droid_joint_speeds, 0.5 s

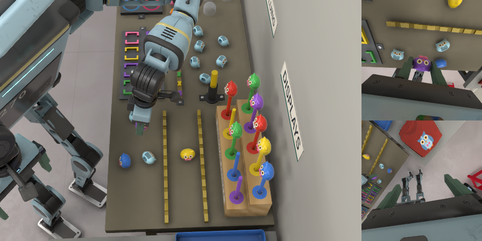R joints 131 48 -66 117 -61 115 -102, 370 -224 397, 0 0 -100, 0 -100 0, 110. L joints 106 49 -97 131 -97 77 109, 342 160 91, -10 -13 -99, 47 -88 7, 43. Torso joints 427. Camera 810 -339 1206, -29 44 -85, 83 56 0

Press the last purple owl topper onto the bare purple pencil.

[-0.01, 0.00, 0.00, 0.01, -0.01, -0.01, 0.00, 0.00, 0.30, -0.28, 0.12, -0.57, 0.24, 0.25, -2.06, 0.64, 0.003]
